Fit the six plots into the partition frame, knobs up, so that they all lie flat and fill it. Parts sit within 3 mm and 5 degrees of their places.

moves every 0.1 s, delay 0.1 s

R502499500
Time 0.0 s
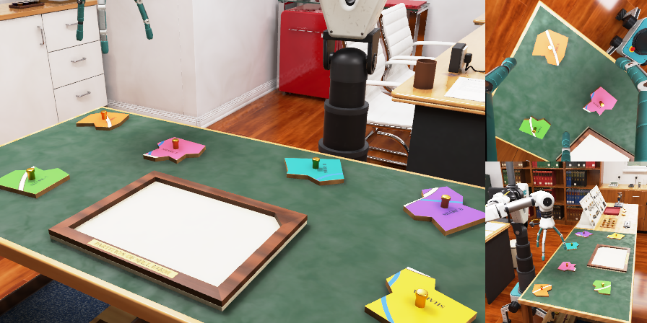C524 R419559556500600500590500457175t500404700i583548700m417548700e431503645

R505502498t500506500i495497500m505497500
R510508493500501500500t500512500i490494500m510494500
R517516487500503500500t500512500i490494500m510494500
R523523481500505500500t500511500i491495500m509495500
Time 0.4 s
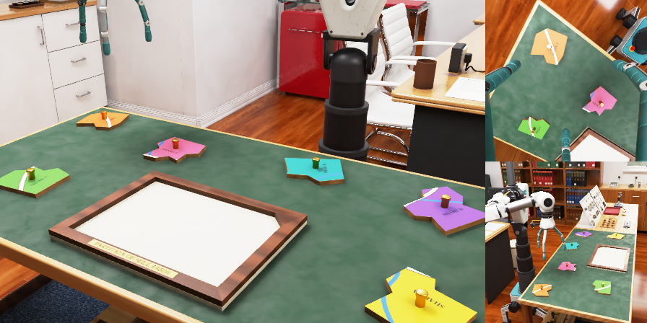C524 R420561555500600500590500457160t500414700i575543700m425543700e431504645

R528529477500507500500t500511500i490495500m510495500
R530531475500508500500t500511500i491495500m509495500
R531532475499508500500t500511500i491495500m509495500
R532533475499508500500t500511500i491494500m509494500
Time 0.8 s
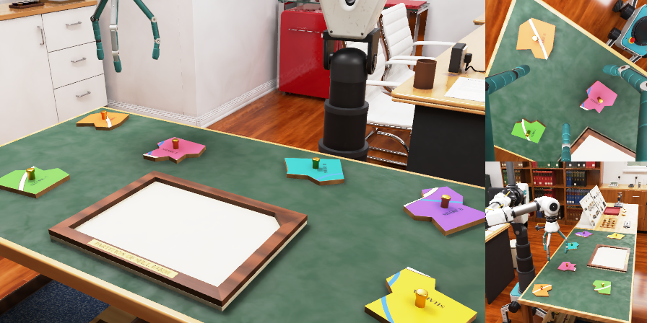C524 R428570548500600501587500450132t500428700i563537700m437537700e429508639

R532533474499509500500t500511500i491494500m509494500
R532533474500509500500t500511500i490494500m510494500
R532533473500509500500t500511500i490495500m510495500
R532533474500509500500t500511500i490495500m510495500
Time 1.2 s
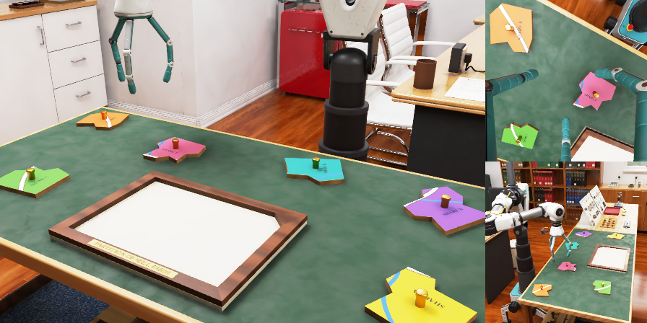C524 R438581539500600500582500442103t500443700i551529700m449529700e427514631

R532533474499509501500t500512500i490494500m510494500
R532533474499509501500t500512500i490494500m510494500
R531531475499508500500t500512500i490494500m510494500
R530530475500508500500t500512500i489494500m511494500
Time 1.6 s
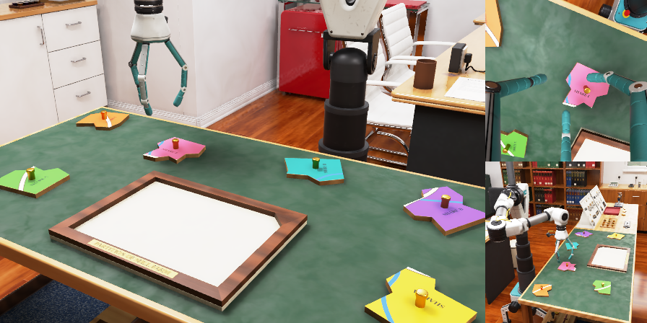C524 R448592531500600500575500434073t500459700i538522700m462522700e426523621

R527526478500506500500t500512500i489494500m511494500e503519474
R524522481500504500500t500513500i489494500m511494500e503516478
R517514486t500513500i489494500m511494500
Rt500506500i490494500m510494500
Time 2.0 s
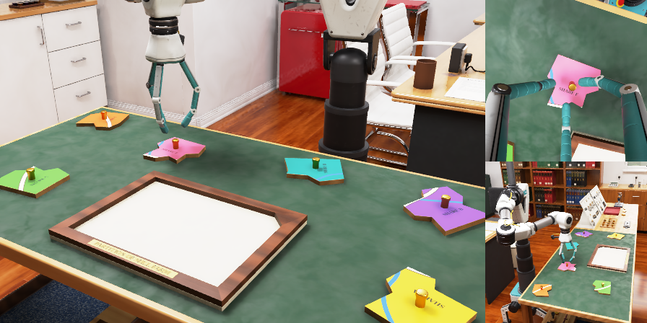C524 R456601524500600501571500430040t500476700i524514700m476514700e428530611

R506503497t500504500i495497500m505497500
R503500500t500503499i498498499m502498499
Rt500501500i499499500m501499500
hold
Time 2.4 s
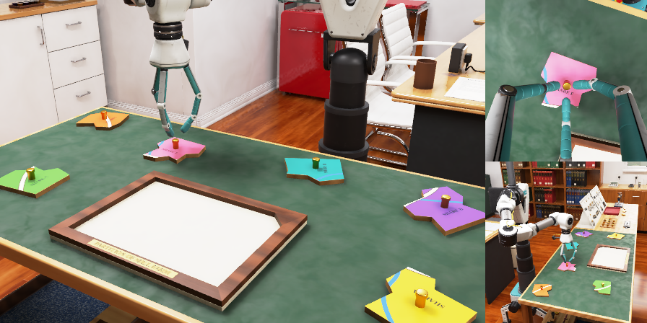C524 R457602522500600500571500429024t500483699i517509699m483509699e428532609

hold
Rm501500500
hold
R502498501
R503497501
hold
R502498500
hold
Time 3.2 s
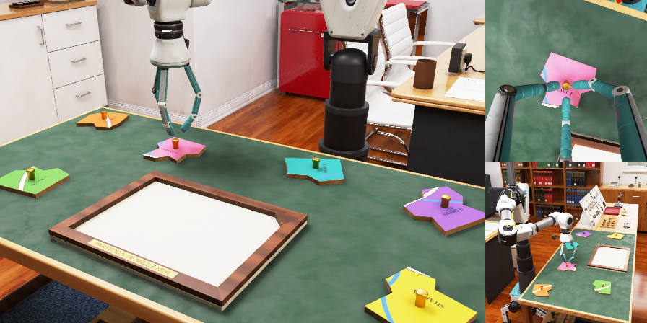C524 R458602522500600500571500429024t500482700i516509700m484509700e428532609

hold
R501508500
R501517499
R501523499
R501522499
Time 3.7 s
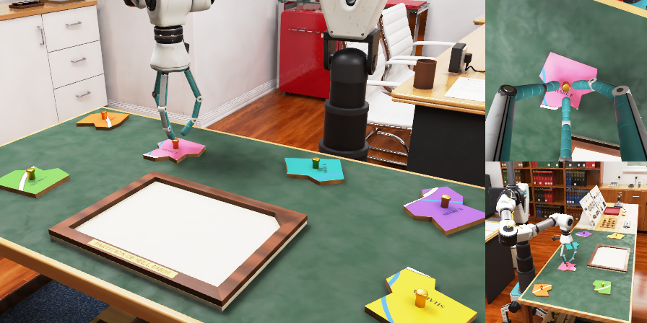C524 R458605522500600500571500429024t500482700i516509700m484509700e428533609

R501515500
hold
hold
hold
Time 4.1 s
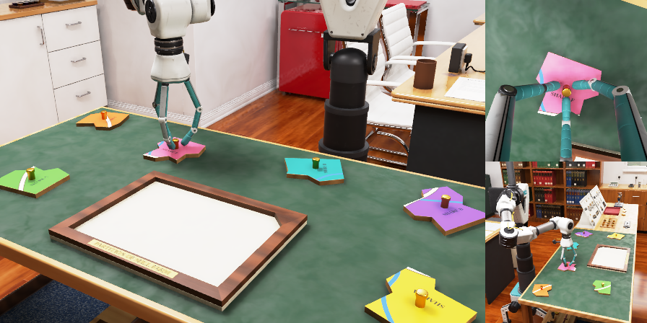C524 R457610522500600500571500429024t500482700i516509700m484509700e429535609

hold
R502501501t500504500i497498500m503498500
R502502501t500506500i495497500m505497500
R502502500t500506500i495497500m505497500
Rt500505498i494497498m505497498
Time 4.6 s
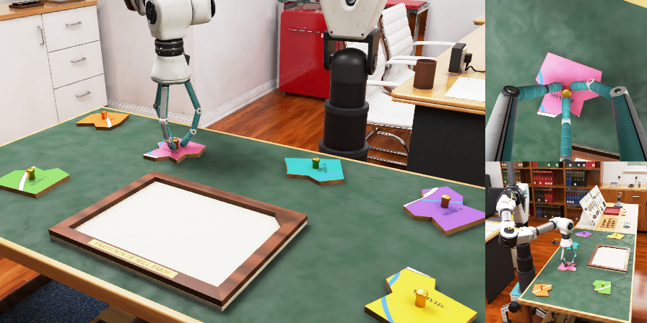C524 R458611522500600500571500429015t500487700i512507700m488507700e429535609

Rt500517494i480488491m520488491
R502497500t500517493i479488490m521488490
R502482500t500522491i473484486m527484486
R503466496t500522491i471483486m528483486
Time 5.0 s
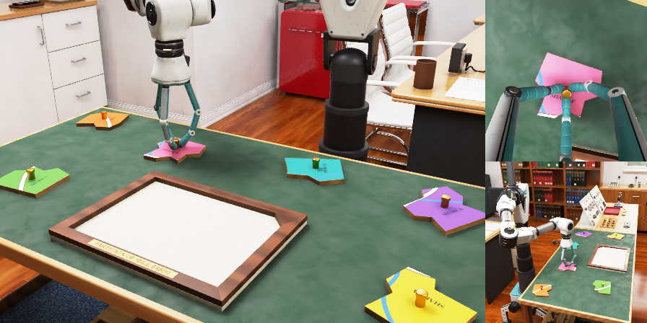C524 R458611522500600500571500429007t500491698i509505699m491505698e429536609

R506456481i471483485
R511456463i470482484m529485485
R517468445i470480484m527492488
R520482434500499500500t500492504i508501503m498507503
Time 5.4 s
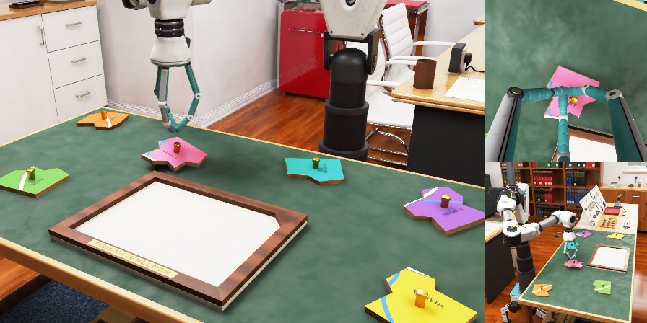C524 R459599515500600500571500429000t500497696i501505696m493498697e429534603

R522492428
R522497426500498501500t500493503m498507502
R523498426500498501500i503501501
R523498425
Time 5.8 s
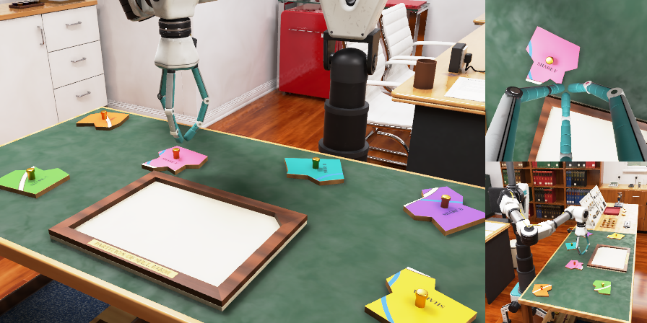C524 R466596492500600501572500430008t500490700i509506699m491505700e435538580

R522498425499498501500
R522499426e539492436
R522504427e542490439
R520510432498499501500
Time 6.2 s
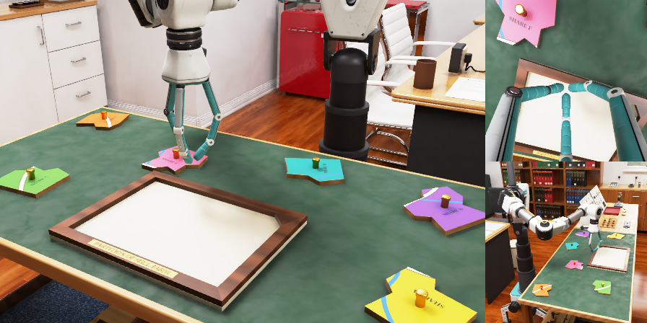C524 R473596468500600501573501432009t500489700i509506700m490506700e446537557

R516520448
R511526466499499501500
R505522483
hold
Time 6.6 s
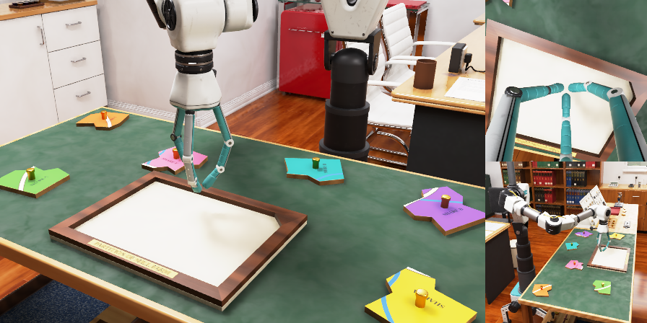C524 R477602452500600501574501432009t500489700i509506700m490506700e459536542

hold
hold
R501499501499500500500
hold
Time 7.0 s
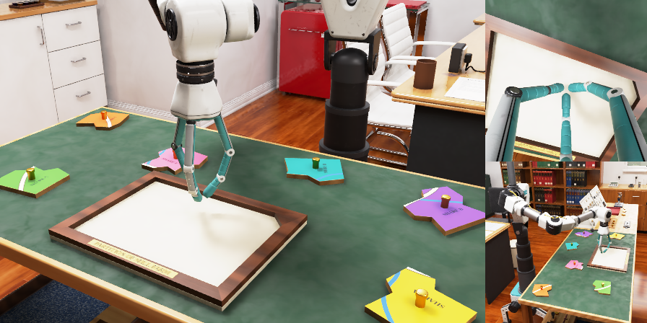C524 R477605451500600500574501433009t500489700i509506700m490506700e461537541

hold
R501482503t500498500i502501500m498501500
R499468510500501500500t500493500i507504500m494504500
R492466530500504500500t500493500i506503500
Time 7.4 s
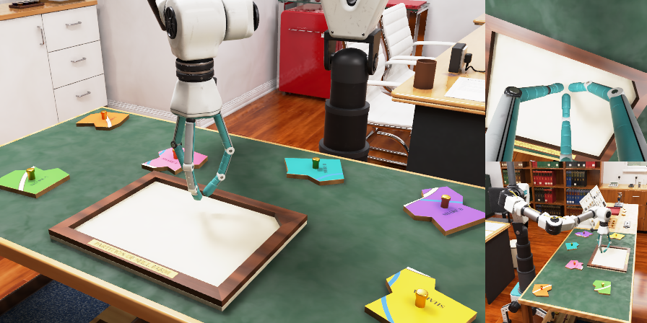C524 R477603451500600500574500432011t500488700i510506700m489506700e461537541

R485478553500509500500m496502500
R479490570500512500500
R477496577500514500500
R477498579501514500500e458506570
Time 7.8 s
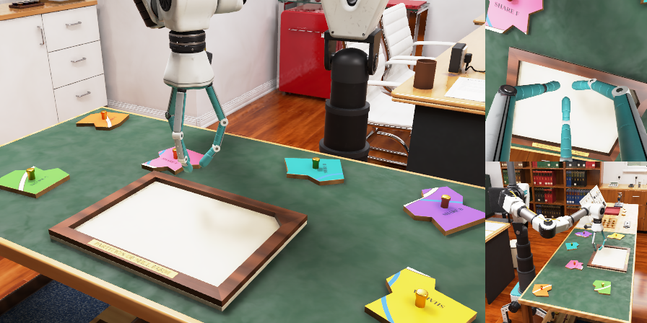C524 R472596466500600499567500426023t500482700i515509700m484509700e450537552

R478500580501514499500
R478502579501514499500
R478506577501514499500
R481513566501512500500
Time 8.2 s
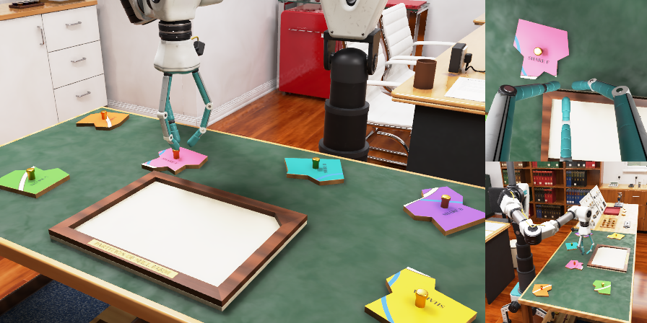C524 R464596491500600499555499416023t500482700i515509700m484509700e437539575

R486519553501509500500
R492516533
R497510517
hold
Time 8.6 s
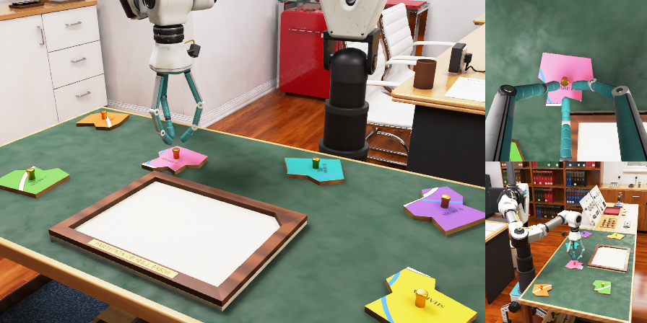C524 R459602508500600499547499412023t500482700i515509700m484509700e431539594

R501500502501500500500
hold
hold
R502508500
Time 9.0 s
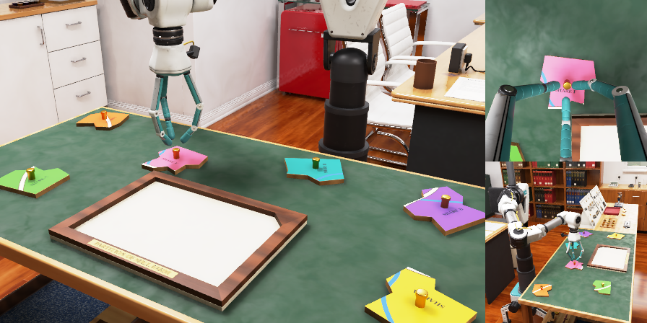C524 R459602508500600500546500411023t500482700i515509700m484509700e431539595

R502517500
R502523500
R502522500
R502514500
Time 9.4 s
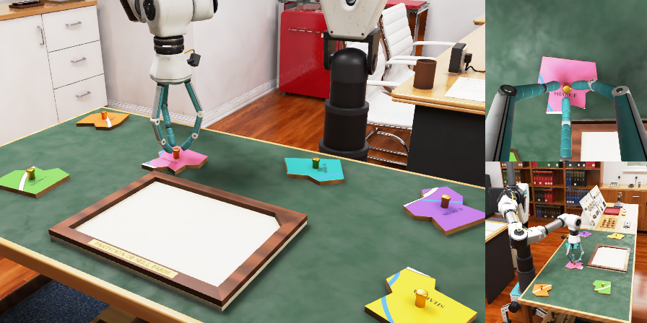C524 R459608508500600500546500411023t500482700i515509700m484509700e432540596

R502507501
hold
R501500501
hold
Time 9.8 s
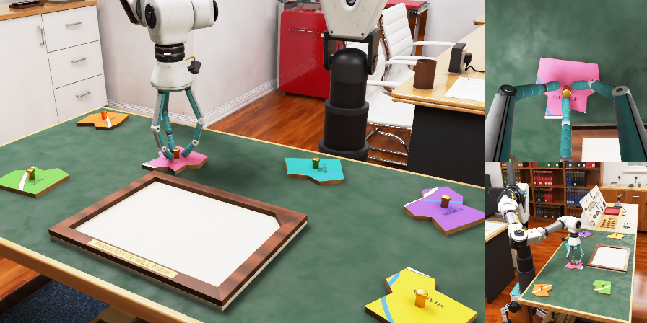C524 R459611508500600500547500411023t500482700i515509700m484509700e432542596

hold
R501500500t500506500i495497500m505497500
R502501500
R502501500t500506500i495497500m505497500
Rt500506498i493496497m507496497
Rt500514494i482490492m518490492
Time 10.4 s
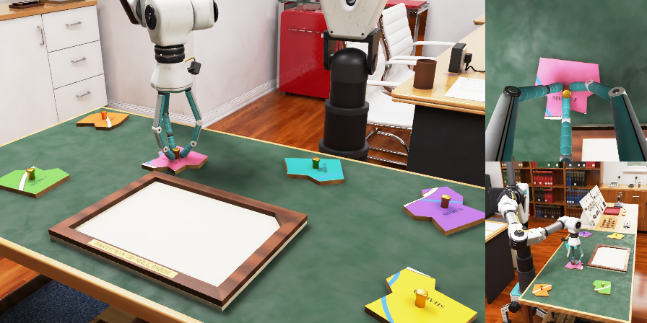C524 R460611508500600500547500411012t500488700i511506700m489506700e433542596

R501496500t500501500i499500500m501500500
R502482499i498499500m502499500
R503467495t500508497i489493495m512493495
R507457481500499500500t500517493i479487490m522487490
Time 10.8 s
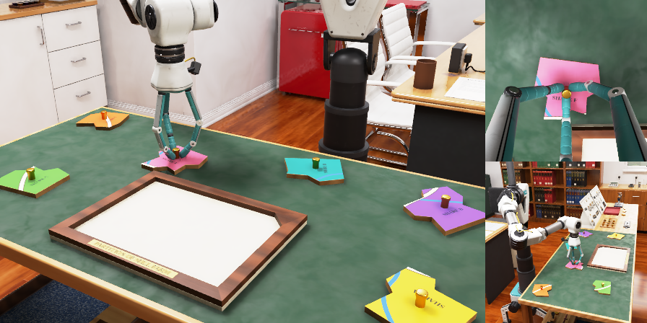C524 R459610508500600500547500411011t500489700i510506700m489506700e432542596

R513456464500497500500t500515494i481489491m519489491
R518467447500496500500t500513495i482490492
R522481435500495500500
R525492430500495500500t500513495i481490492m519488491e527498431
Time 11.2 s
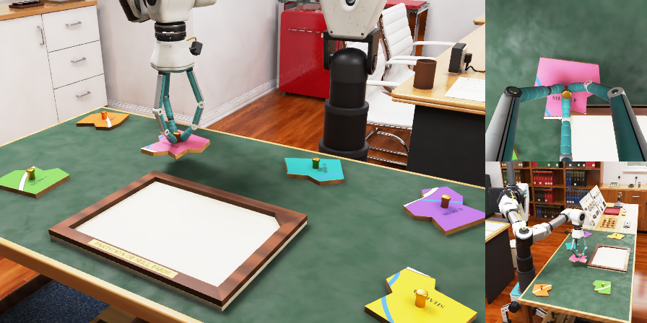C524 R462598499500600500548500413007t500491698i509505699m491505699e434539585

R525496428500495501500t500514495m520488491
R525497427500496501500i480489491
R525498427499496501500
R524503428499496501500
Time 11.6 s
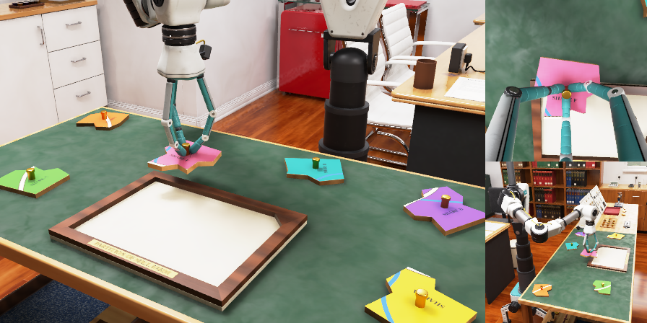C524 R470596476500600501553501415007t500491698i509505699m491505699e444539562

R523510433499496501500t500513495i481489492m519489491
R518520449499497501500
R512526467
R506521485
